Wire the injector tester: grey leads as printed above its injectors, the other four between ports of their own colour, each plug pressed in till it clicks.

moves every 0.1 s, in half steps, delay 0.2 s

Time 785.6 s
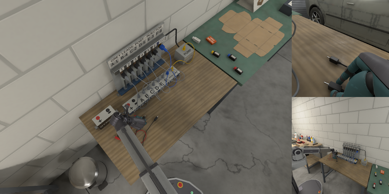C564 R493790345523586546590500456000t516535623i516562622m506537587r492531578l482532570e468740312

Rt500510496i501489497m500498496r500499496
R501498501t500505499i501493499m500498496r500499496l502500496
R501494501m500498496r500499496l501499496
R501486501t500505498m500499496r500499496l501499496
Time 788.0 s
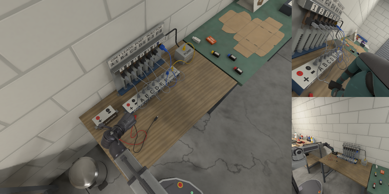C564 R473746331508595529560472575000t516537622i516562622m507532570r492529564l483531556e472703276

R458486511496452462500t502517493i503483495
R456492516496452459500t502519492i503481494
R455496520496454459500t503521491i504479493
R456500521497456458500
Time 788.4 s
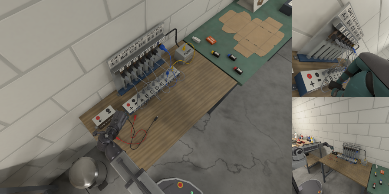C564 R464742333525592531516464592000t516538622i516561622m507532570r492529564l483531556e468702273

R456502524499458456500
R458506528500458455500
R456512530499458453500
R455518531499460453500
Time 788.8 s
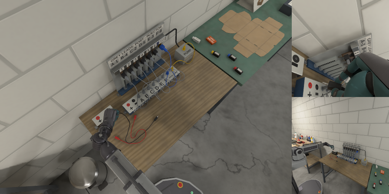C564 R454742337542581540475468591000t516538622i520561622m507532570r492529564l483531556e462704275

R453522533500462452500
R455528534501462453500
R456536535501466456500
R460542534499474467500t504521491
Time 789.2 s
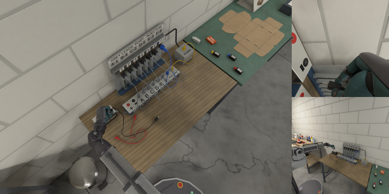C564 R445745344555564554441484579000t516538622i520561622m507532570r492529564l483531556e455709279

R465546533496486482500
R475544525496496493500
R482536518497500497500t504518492i499483494
R492522511t504516493i498485495
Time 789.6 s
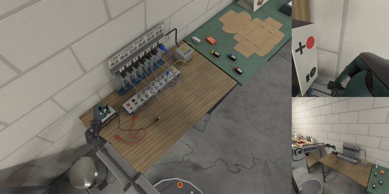C564 R437754351558552562428498569000t517538622i520561622m507532570r492529564l483531556e448718285

R497510506t503510497i498492498m500500499r500500498
hold
Rt500509497
hold
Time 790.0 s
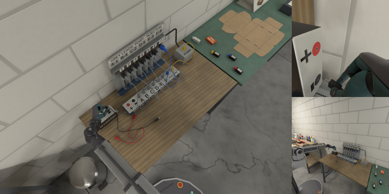C564 R434758353559552562428500569000t519538622i516562622m507532570r492529564l483531556e445722288

hold
hold
Rt499510496r500500499
hold
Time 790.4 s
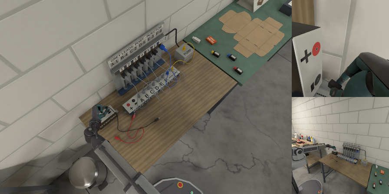C564 R435758353559553562428499569000t519537623i516562622m507532569r492529564l483531556e445722288

hold
hold
R501502501496500490500
R499504501493500482500t498510496
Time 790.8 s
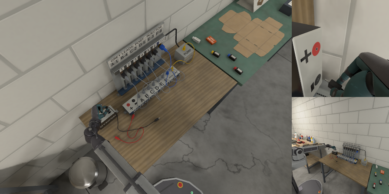C564 R435758353559553562428499569000t519537623i516562622m507532569r492529564l483531556e445722288

R497504503492500477500
R497504503492500477500
R499502501494500486500
hold
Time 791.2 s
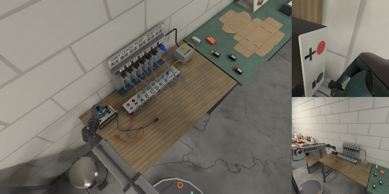C564 R434759353565547559429512569000t517537622i516561622m507532569r492529564l483531556e442722289

hold
hold
R501502501504500504500
R501506501507500510500
R503508500508500511500
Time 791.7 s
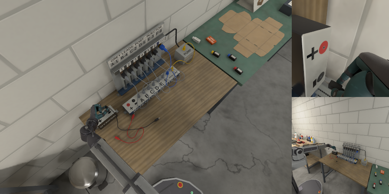C564 R434759353567545559429516569000t517537622i516561622m507532569r492529564l483531556e440722290

R504508501507500510500
R503508503504500507500
R501506501
R501506501
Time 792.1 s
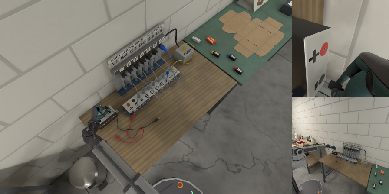C564 R434760353564547561428507569000t517537622i516561622m507532569r492529564l483531556e442724289

R501506501
R503510503
R503510503
R501508501
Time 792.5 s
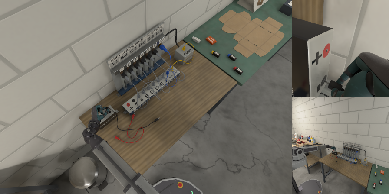C564 R434762353563547561428506569000t517537622i516561622m507532569r492529564l483531556e442726288

R501504501500500500500
Rt501512496i502488497m500500501
Rt501514495i502486497
R503504500t502519492i503481494
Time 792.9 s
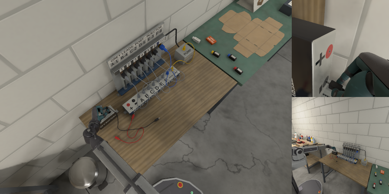C564 R434763353563547562428506569000t516537622i516562622m507532569r492529564l483531556e442727289

R503506500500500500500t503528486i505471489m500501501l501500502
R504510501501500499500t505535480i507465484
R506514500503500500500i507464483l501500501
R506518500m500500499
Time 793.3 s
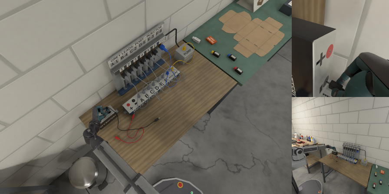C564 R434763353563547562428505569000t516538622i516561622m507532570r492529564l483531556e442727288

R506518500i507465483
R507522501
R506522503
R506522503
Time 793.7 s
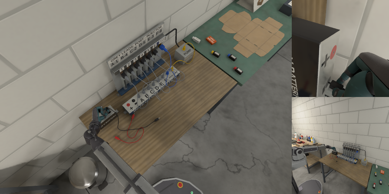C564 R435764352563546563428504569000t515540622i516562622m507533570r492529564l483531557e442729288

hold
hold
hold
R503504503t504517492i503480494r500500499
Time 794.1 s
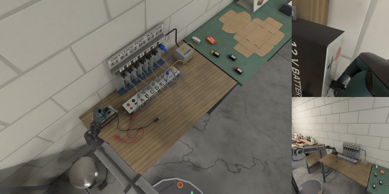C564 R435766352563546563428504569000t513541621i516564622m507533570r492529564l483531557e442731288

R500496503t500500501i500499500r500500499l500500499
R496494501t500499500i500501500r499500500l499500500
R493496499r499500500l500500501
R489496492t500500499i500501500r500500501l501500501
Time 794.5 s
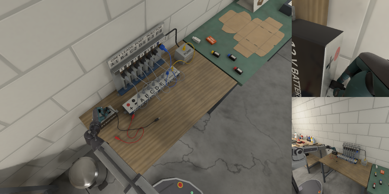C564 R434766352563546562428504569000t513539622i515565623m507533570r492529564l483531556e442731288

R484492482r501500500l501500500
R489484469500502500500t500500499i500502500
R500478455503506503500t500496500m500500503r500500503l500500502
R521480439510516516500t501493500m499501510r499499505l500500508
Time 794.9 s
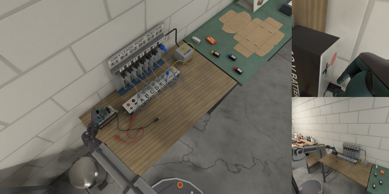C564 R432765349563546562428504570000t513539621i515566623m507533570r493529565l483531557e440730286

R540486432518530530500m500501507r499502509l499501510
R554492429524540535500t502495501i500499500m499502510r499502507l500500505
R559498432525544540500i500498500m500502507r500501504l500500505
R562502438527544541500i500497500m500502507r500501503l500500505
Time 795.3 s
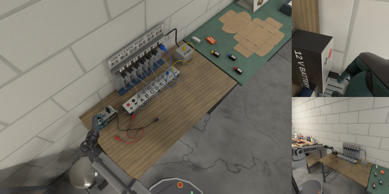C564 R437761336565550557440488579003t514532621i515567623m507533578r492529572l482531564e441728274

R561504445527546541500i500498500m500501503r500501503
R558506453527546541500m500501503
R555510459525546540500r499501501l500501502
R552512465525546540500
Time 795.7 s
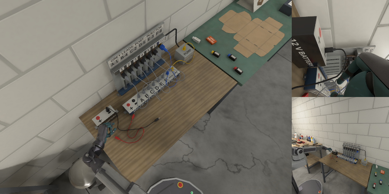C564 R449761323565560547475458587005t515530622i516565623m507535585r492531577l482531569e446731262

R550512470525546540500
R545514477527546541500
R542514483527546541500
R541516490525546540500
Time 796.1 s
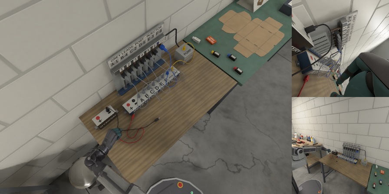C564 R460764315559570540517441579005t515530622i516564623m507536587r491532578l482532570e448734259

R537516494525546540500
R531518500527546541500
R528520506525544542500
R524520513525544542500
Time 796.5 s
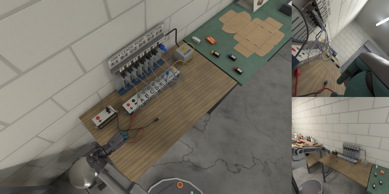C564 R467767312549579537558439554005t515530622i516564623m507536587r491532578l482532570e449735262

R520520517525544540500
R514522525525544540500
R510524533525544542500
R506526540525544542500
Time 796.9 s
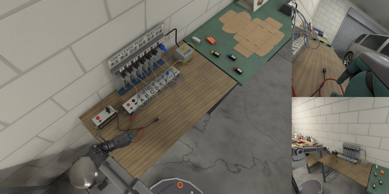C564 R471771314537584540584451525005t515530622i516564623m507536587r491532578l482532570e449734270

R503528545525544540500
R499532552524540538500
R494534557521536535500
R491534557514526525500
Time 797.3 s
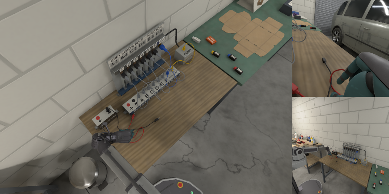C564 R472777323524585547597482484005t515530622i516564623m507536587r491532578l482532570e450733283

R494534554510516516500
R499530541
R503522528
R501512516
